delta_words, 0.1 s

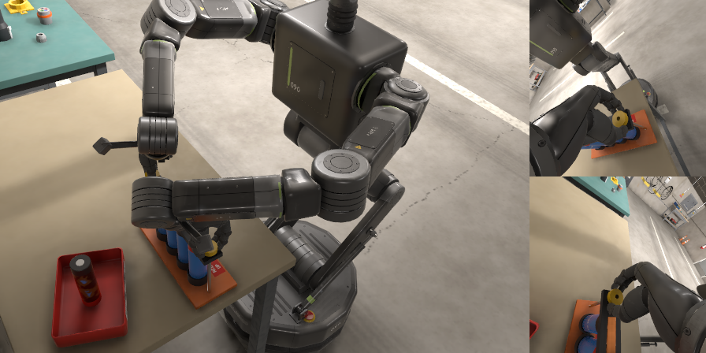R -196 747 758, -1 100 0, -28 0 96, 25, tips 15 23 124, 24 62 125, 6 64 125, -10 43 56, -22 42 51. L -46 747 561, 0 100 0, -69 0 -72, 25, tips 15 -25 124, 24 -65 125, 6 -66 126, -10 -43 56, -22 -41 51. Base. Camera 925, 6 69 72, 100 -9 0

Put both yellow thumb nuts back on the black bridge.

R right 1 down 1 near 1 ccw 13 open 3t500500500i500501500m500503500r500500500l501499501 L left 1 down 1 near 1 ccw 13 open 2t500501500i500498500m500499500r500500500l501500500 B500500500
